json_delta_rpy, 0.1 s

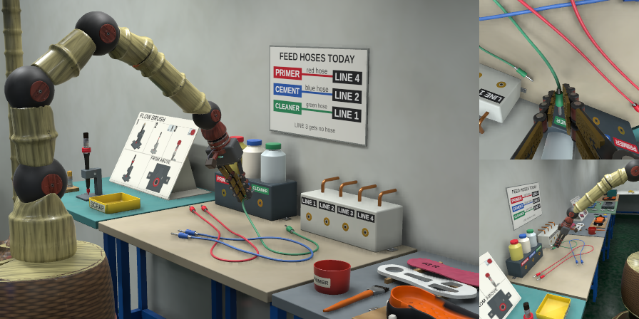R 605 305 112, 43 21 -88, -73 65 -21, 14. Base. Camera 128 -1887 617, 20 96 -18, 98 -21 -1

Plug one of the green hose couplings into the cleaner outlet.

{"arm": {"position": {"x": -2.4, "y": 17.6, "z": -3.8}, "rotation": {"roll": 0.0, "pitch": 4.5, "yaw": -5.3}, "grip": 0.00}}
